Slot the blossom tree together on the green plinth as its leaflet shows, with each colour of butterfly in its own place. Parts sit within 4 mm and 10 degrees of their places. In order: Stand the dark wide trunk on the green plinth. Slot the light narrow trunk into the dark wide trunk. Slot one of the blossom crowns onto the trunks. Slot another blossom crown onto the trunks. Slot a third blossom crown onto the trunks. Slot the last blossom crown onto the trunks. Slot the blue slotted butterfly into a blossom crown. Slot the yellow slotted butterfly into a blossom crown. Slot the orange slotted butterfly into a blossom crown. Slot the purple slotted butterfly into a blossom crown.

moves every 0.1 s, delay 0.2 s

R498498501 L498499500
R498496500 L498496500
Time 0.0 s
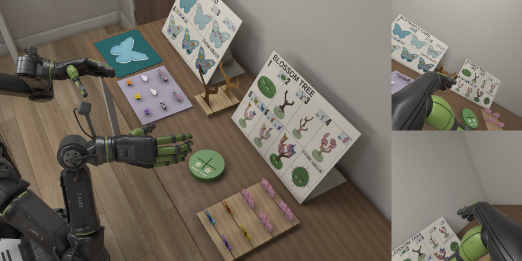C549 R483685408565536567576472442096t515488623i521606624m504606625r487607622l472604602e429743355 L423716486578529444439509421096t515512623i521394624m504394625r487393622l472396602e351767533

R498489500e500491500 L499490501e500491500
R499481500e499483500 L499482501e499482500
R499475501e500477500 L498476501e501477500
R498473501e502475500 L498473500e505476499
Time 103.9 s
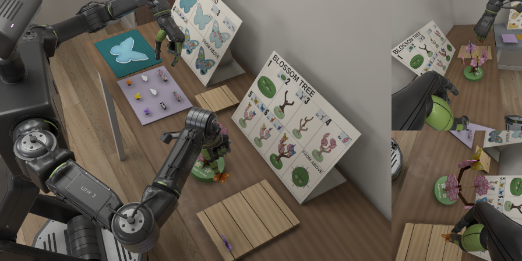C549 R511738422528590465496537593000t515542625i516554626m506545565r490542558l478541552e465698353 L474721520475588460413497549029t515483624i515423626m506457574r490460566l479461559e404716572

R483487511514476502500
R483487511515477500500e491502489
R484488510517479498500e490503489
R484488510519479497500e488505487
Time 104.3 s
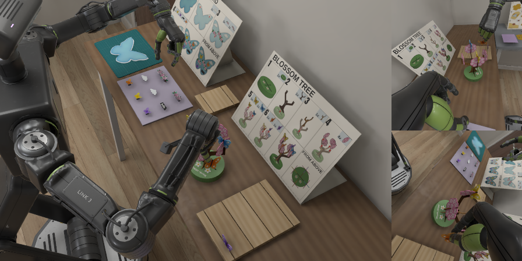C549 R504733428532595496461517590000t515542625i516554626m506545565r490542558l478541552e462699349 L474721520475588460413497549029t515483624i515423626m506457574r490460566l479461559e404716572

R483490510520480496500
R484492510520481495500
R486496510519484495500
R487501509517486495500
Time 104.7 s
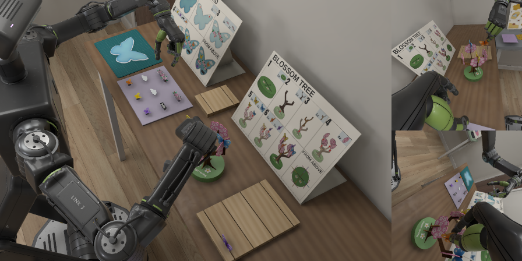C549 R498728434534588533436496576000t515542625i516554626m506545565r490542558l478541552e457702344 L474721520475588460413497549029t515483624i515423626m506457574r490460566l479461559e404716572

R491508506511491496500
R495512503505496498500
R497508502
R498502501501499500500
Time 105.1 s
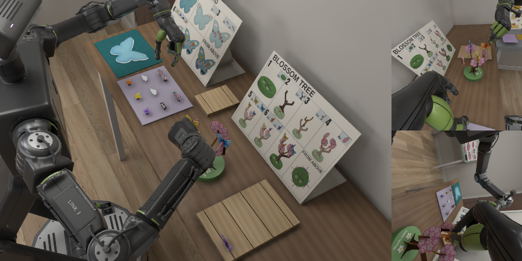C549 R494731438532579552425487565000t515542625i516554626m506545565r490542558l478541552e454705341 L474721520475588460413497549029t515483624i515423626m506457574r490460566l479461559e404716572

hold
hold
R500502498
R502505497501501500500
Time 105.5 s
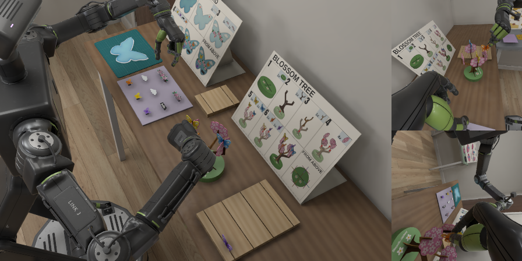C549 R494732438532578554425487564000t515542625i516554626m506545565r490542558l478541552e453706341 L474721520475588460413497549029t515483624i515423626m506457574r490460566l479461559e404716572

R501507498
R499507499500500500500
R499507500
R499508501
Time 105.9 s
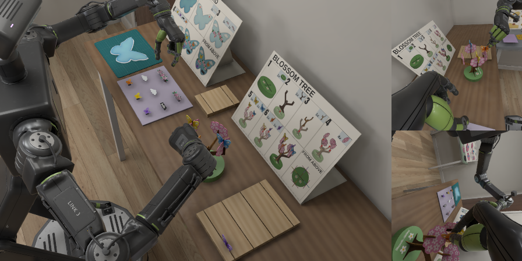C549 R495735437532578554425486565000t515542625i516554626m506545565r490542558l478541552e453706341 L474721520475588460413497549029t515483624i515423626m506457574r490460566l479461559e404716572

R498506501
R498503500
R499501500
hold
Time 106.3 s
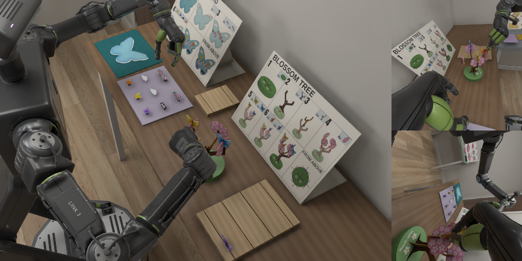C549 R494738437532578554425486565000t515542625i516554626m506545565r490542558l478541552e452707341 L474721520475588460413497549029t515483624i515423626m506457574r490460566l479461559e404716572

hold
hold
Rt500506498i501494498
Rt500502499i500498499
Rt500499500i500501500
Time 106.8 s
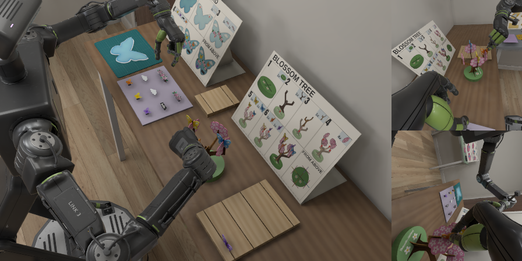C549 R495738437532578554425486565000t515542625i516554626m506545565r490542558l478541552e452707341 L474721520475588460413497549029t515483624i515423626m506457574r490460566l479461559e404716572

Rt500497500i499503500
Rt500495500i499505500
Rt501483499i499516499m500500502r500500502l500498502
Rm500497505l500499504
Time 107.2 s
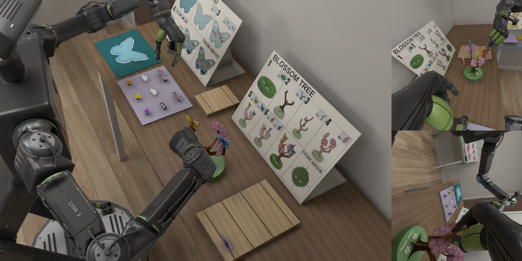C549 R495738437532578554425486565000t515539625i516556626m506545565r490542558l478541552e452707341 L474721520475588460413497549029t515483624i515423626m506457574r490460566l479461559e404716572

Rt500488500i499510500m500498505r500499506
Ri500503500m500500503l500500503
Rm500500502r500499505
Rm500500502r500500502l500500502
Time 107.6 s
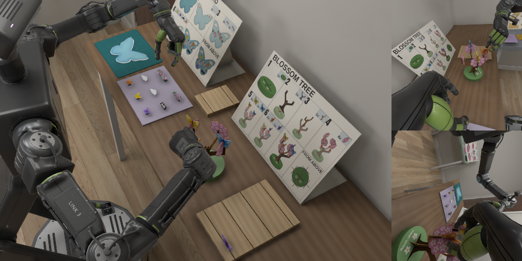C549 R495738437532578554425486565018t515524624i515571626m506543570r490541562l478540556e453707341 L474721520475588460413497549029t515483624i515423626m506457574r490460566l479461559e404716572

Rm500500502r500500502
Rm500500502l501500501
Rm500500502
R498497499m500500502l501499501
R496491496
R495484492499501500500
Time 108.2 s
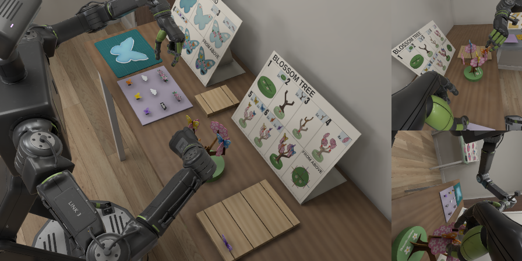C549 R495738437532578554425486565019t515523625i515571625m506543573r490541566l479540559e452707340 L474721520475588460413497549029t515483624i515423626m506457574r490460566l479461559e404716572

R498483487493506503500
R502486484486512505500
R505494485483517506500
R507501486482520506500
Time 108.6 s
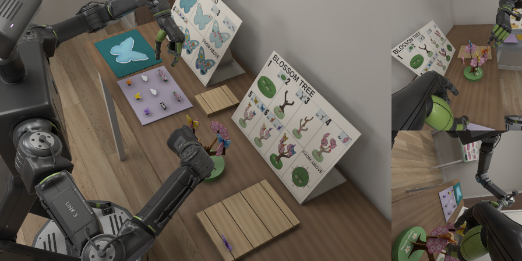C549 R494732432533583546430489570019t515523625i515571625m507543574r490540566l479539559e451703339 L474721520475588460413497549029t515483624i515423626m506457574r490460566l479461559e404716572

R507506486483521504500
R507508486483522503500
R507510486484523502500
R508511487484523501500e507496505
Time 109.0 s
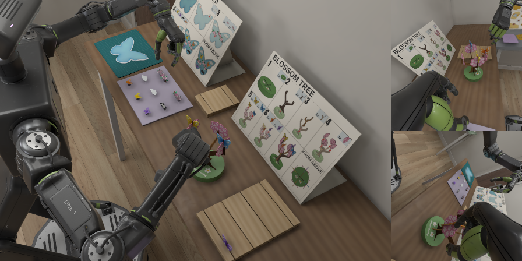C549 R497734424535593512454506589019t515523625i515571625m507543574r490540566l479539559e453701340 L474721520475588460413497549029t515483624i515423626m506457574r490460566l479461559e404716572

R508512486485524501500e507494505
R508513486487525500500e506499505
R508514485489525497500e505502505
R508514484491526495500
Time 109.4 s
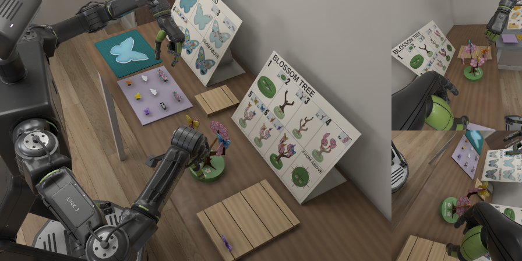C549 R502741416530592475492529595019t515523625i515571625m507543574r490540566l479539559e455700342 L474721520475588460413497549029t515483624i515423626m506457574r490460566l479461559e404716572

R509513483494526492500
R509514482496526490500
R508514482498525488500
R507514483500524486500
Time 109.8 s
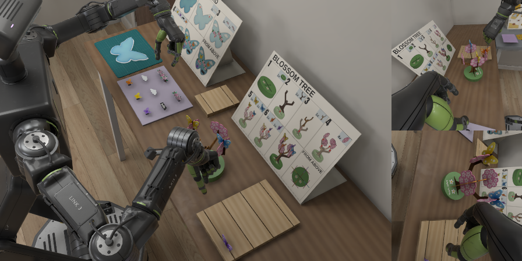C549 R506746408525586456527537589019t515523625i515571625m507543574r490540566l479539559e455701342 L474721520475588460413497549029t515483624i515423626m506457574r490460566l479461559e404717572

R508514483501524485500
R508514483502523485500
R508514483504522483500
R507514483506520482500
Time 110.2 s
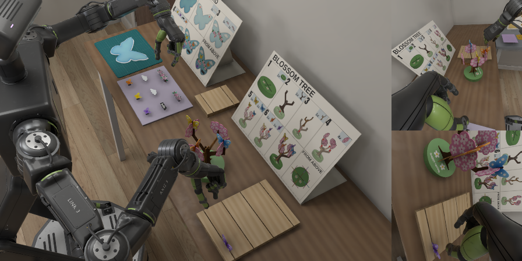C549 R510754399524581446568526569019t515523625i515571625m507543574r490540566l479539559e452704339 L474721520475588460413497549029t515483624i515423626m506457574r490460566l479461559e404717572

R506514484507518482500
R506514484508515482500
R505516487505509487500
R504516490502505494500
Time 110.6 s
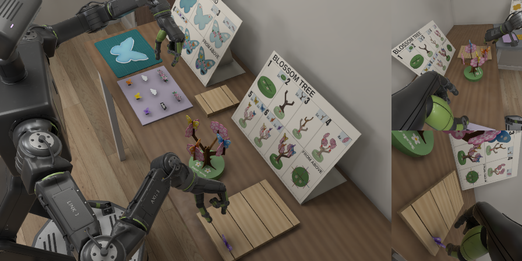C549 R513760393529579446587502550019t515523625i515571625m507543574r490540566l479539559e447706337 L474721520475588460413497549029t515483624i515423626m506457574r490460566l479461559e404717572

R503509495501502498500
hold
hold
hold
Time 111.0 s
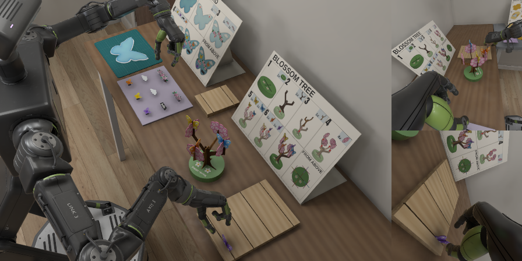C549 R515765389532579447590493544019t515523625i515571625m507543574r490540566l479539559e447708336 L474721520475588460413497549029t515483624i515423626m506457574r490460566l479461559e404717572

hold
R500503498t500507500i500495500
R502508496
R503511494501500499500t500507500i500495500
R503512493t500506500i500495500
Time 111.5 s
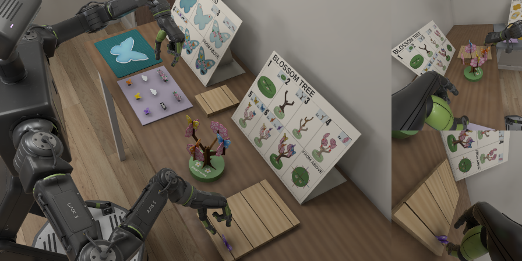C549 R516767388532578447589493544013t515527625i515567626m507543574r490540566l479539559e446708336 L474721520475588460413497549029t515483624i515423626m506457574r490460566l479461559e404717572

R502512494t500506500i500495500
R502509496t500506500i500494500
R501504498t500506500i500494500
R499501499t500506500i501494500
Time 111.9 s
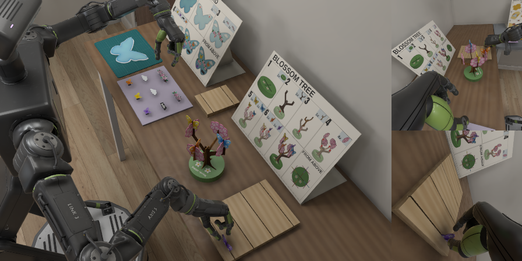C549 R517773385533579448589492544003t515534625i515562626m507543574r490540566l479539559e446709336 L474721520475588460413497549029t515483624i515423626m506457574r490460566l479461559e404717572

Rt500506500i501494500
Rt500505500i501494500
Rt500503499i501495499
Rt501506498i501495498r500500499
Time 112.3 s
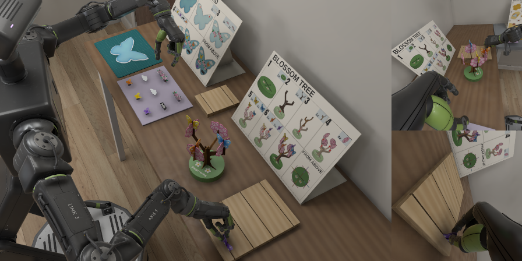C549 R517773385533579448589492544000t515540625i516556626m507543574r490540566l479539559e446709336 L474721520475588460413497549029t515483624i515423626m506457574r490460566l479461559e404717572

Rt501509497i501493497m500500497r500500497l500500497
Rt501509497
Ri501493497m500500497r500500497
R499498501i501492497m500500497r500500497l501501498
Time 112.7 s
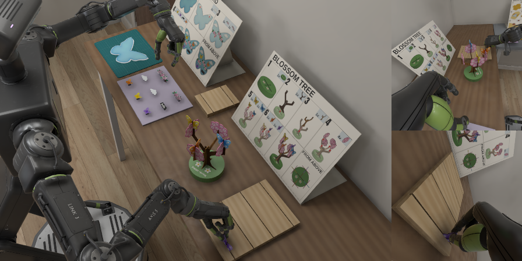C549 R517773385533579448589492544000t515542625i516554626m507543572r490540564l479539557e446709336 L474721520475588460413497549029t515483624i515423626m506457574r490460566l479461559e404717572

R499493501m500500497l501501498
R499487501m500500497r500500497l501501498
R499485500m500500497r500500497l500500498
R499486500
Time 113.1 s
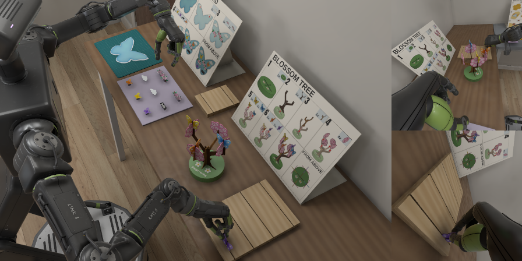C549 R517771385533579448589492544000t515542624i516555625m507543568r490540561l479540555e445708335 L474721520475588460413497549029t515483624i515423626m506457574r490460566l479461559e404717572

R499491500
Rm500501498r499501499l500501499
hold
hold
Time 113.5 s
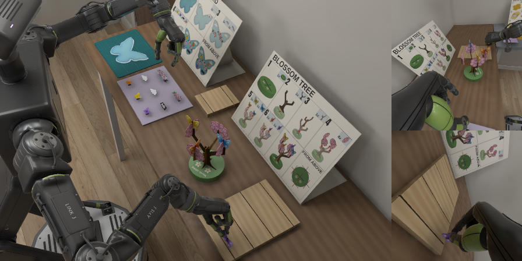C549 R517767385533579448589492544000t515542624i516555625m507544565r490541558l479541553e445707335 L474721520475588460413497549029t515483624i515423626m506457574r490460566l479461559e404717572

R499490501499498501500r500501499
R498480503499496503500
R498467507497491508500
R499459510495485513500e501485499
R500453512495482516500e505483501
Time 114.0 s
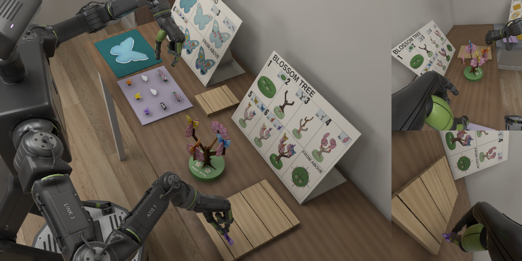C549 R517762386532579448588496548000t515542624i516555625m507544565r490542558l479541552e444704334 L474721520475588460413497549029t515483624i515423626m506457574r490460566l479461559e404717572

R499451513495480518500e510487505
R498450515494479518500e517492511
R498452517495479517500
R498458521497477516500
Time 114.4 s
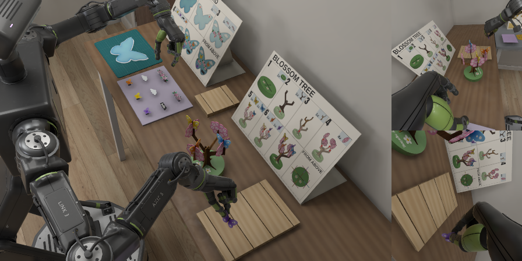C549 R517741391527583450569520570000t515542624i516555625m507544565r490542558l479541552e448699336 L474721520475588460413497549029t515483624i515423626m506457574r490460566l479461559e404716572

R497463527498476514500
R496472534501475512500
R496479540503475510500
R496485542506475507500
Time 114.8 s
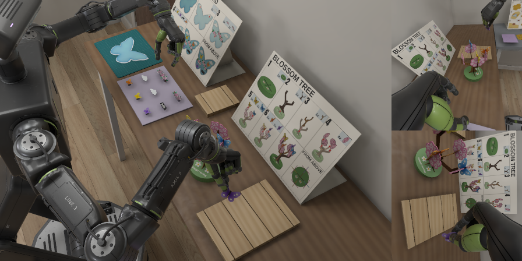C549 R517724402525586456534534587000t515542624i516555625m507544565r490542558l479541552e459695346 L474721520475588460413497549029t515483624i515423626m506457574r490460566l479461559e404716572

R496489544508475505500e518498523
R496491544510475503500e516500522
R496490544511475501500e514502521
R496491542513476500500
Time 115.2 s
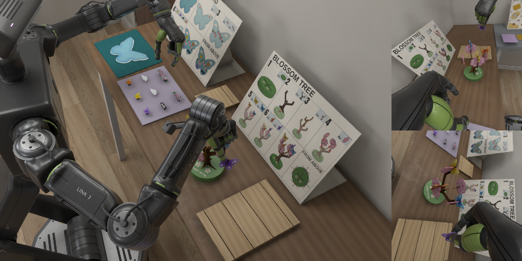C549 R516718422529593476495527596000t515542624i516555625m507544565r490542558l479541552e467695356 L474721520475588460413497549029t515483624i515423626m506457574r490460566l479461559e403716572

R496492541514477498500
R496498538515478497500
R496504536516478496500
R497514531517479495500
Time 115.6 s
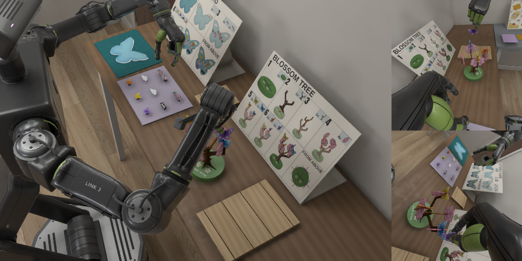C549 R515715442534594506460508591000t515542624i516555625m507544565r490542558l479541552e472698364 L474721520475588460413497549029t515483624i515423626m506457574r490460566l479461559e404716572

R498523527518480494500
R498528522517483493500
R498529517515486494500
R498524510509491496500
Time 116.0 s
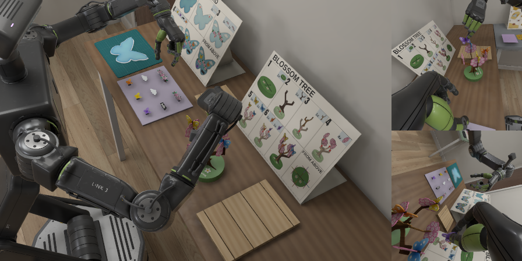C549 R514723457533585540434491574000t515542624i516555625m507544565r490542558l479541552e473710367 L474721520475588460413497549029t515483624i515423626m506457574r490460566l479461559e403716572

R498517504504496498500e498509501
R498508501
hold
hold
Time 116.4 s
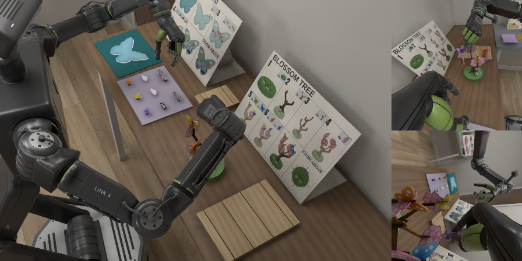C549 R514732461532578553425486565000t515542624i516555625m507544565r490542558l479541552e472716368 L474721520475588460413497549029t515483624i515423626m506457574r490460566l479461559e403716572

R499502498
R499505497500500499500
R499507498
R499507499
